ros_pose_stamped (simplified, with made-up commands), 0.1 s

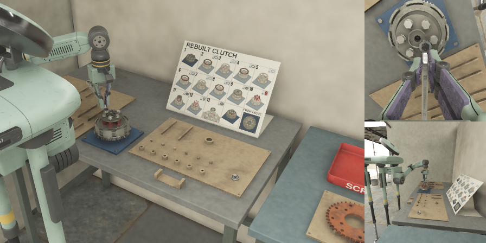R 549 133 134, -1 0 -100, -93 38 1, 10. Base. Camera -301 -855 856, 68 50 -53, 61 -79 3
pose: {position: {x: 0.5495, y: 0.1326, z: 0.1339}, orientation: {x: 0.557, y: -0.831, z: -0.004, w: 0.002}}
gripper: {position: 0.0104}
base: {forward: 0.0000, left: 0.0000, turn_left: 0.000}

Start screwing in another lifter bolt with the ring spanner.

pose: {position: {x: 0.5347, y: 0.1301, z: 0.1339}, orientation: {x: 0.753, y: -0.658, z: -0.003, w: 0.003}}
gripper: {position: 0.0000}
